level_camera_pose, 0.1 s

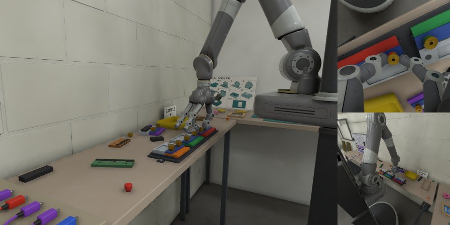R 148 230 1006, -4 100 -3, -82 -5 -57, 20, tips 0 -23 176, 30 111 167, 0 20 178, -30 113 167. Base. Camera 1085, 0 17 99, 100 -1 0
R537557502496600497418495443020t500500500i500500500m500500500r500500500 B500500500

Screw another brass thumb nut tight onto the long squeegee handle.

R537557502495600499401495486005t500503499m500496498r500505496
